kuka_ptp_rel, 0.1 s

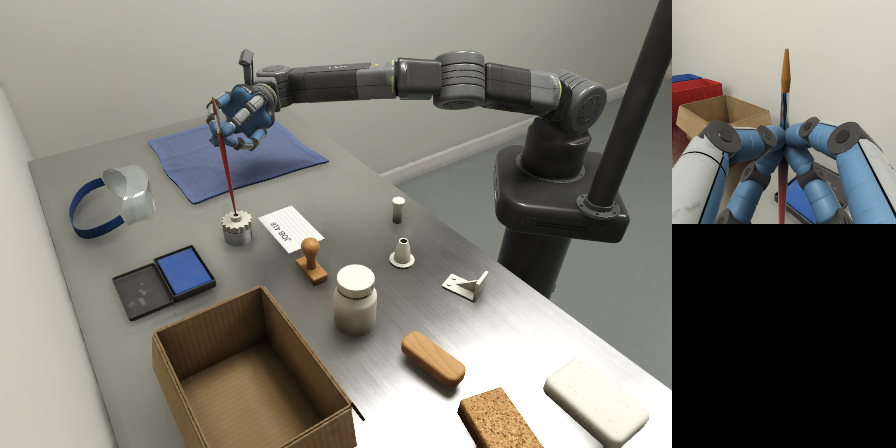R joints 140 -69 123 46 -33 -85 -142, 650 476 211, 4 100 8, 71 2 -70, 3, tips 0 -9 145, 11 1 145, 2 10 145, -10 -2 145. Camera 314 1161 596, 17 -77 -61, -98 -21 -1

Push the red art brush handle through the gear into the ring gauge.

PTP_REL {A1 -0.08, A2 -0.19, A3 0.03, A4 0.20, A5 0.13, A6 -0.11, A7 -0.29}
GRIP(0.0)
